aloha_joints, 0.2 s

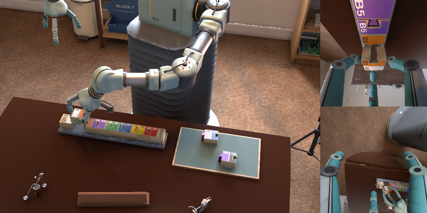R joints 107 60 -79 112 -127 142 91, 411 -322 267, 0 0 -100, 0 100 0, 142, tips 0 -82 147, 71 41 147, -71 41 147. L joints 81 12 -82 69 -111 70 85, 628 -80 93, 19 -53 -83, 67 68 -28, 47, tips 0 35 146, 28 -16 146, -23 -14 146. Torso joints 262. Base. Camera 1451 795 1238, -62 -38 -69, -52 85 0
[1.413, 0.202, -1.429, 1.198, -1.935, 1.219, 1.475, 0.33, 0.000, 0.035, 0.146, 0.028, -0.016, 0.146, -0.023, -0.014, 0.146, 1.862, 1.047, -1.381, 1.953, -2.222, 2.474, 1.582, 1.00, 0.000, -0.082, 0.147, 0.071, 0.041, 0.147, -0.071, 0.041, 0.147, 0.262, 0.000, 0.000, 0.000]

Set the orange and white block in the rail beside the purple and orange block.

[1.405, 0.203, -1.430, 1.200, -1.939, 1.212, 1.477, 0.22, 0.000, 0.021, 0.143, 0.014, -0.002, 0.140, -0.017, -0.009, 0.143, 1.862, 1.047, -1.381, 1.954, -2.222, 2.474, 1.582, 1.00, 0.000, -0.082, 0.147, 0.071, 0.041, 0.147, -0.071, 0.041, 0.147, 0.262, 0.000, 0.000, -0.001]
